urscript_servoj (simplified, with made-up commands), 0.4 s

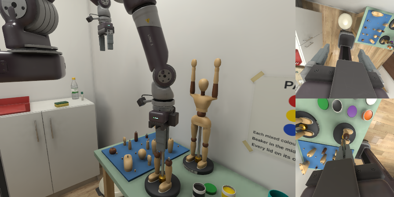R joints 39 36 61 65 0 18 29, 343 -418 147, 0 0 -100, -92 -38 0, 9. L joints -14 7 13 104 0 56 14, 400 103 490, 0 0 -100, 0 -100 0, 94. Torso joints 858. Base. Camera 24 -757 400, 60 77 -21, 79 -61 0
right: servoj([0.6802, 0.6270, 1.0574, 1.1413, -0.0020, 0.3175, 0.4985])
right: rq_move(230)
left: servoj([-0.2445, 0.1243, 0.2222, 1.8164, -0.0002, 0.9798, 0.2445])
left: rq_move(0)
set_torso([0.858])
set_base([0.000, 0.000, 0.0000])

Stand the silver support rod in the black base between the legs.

right: servoj([0.6770, 0.6481, 1.0335, 1.1403, 0.0021, 0.3244, 1.3661])
right: rq_move(254)
left: servoj([-0.2448, 0.1255, 0.2219, 1.8150, -0.0002, 0.9807, 0.2448])
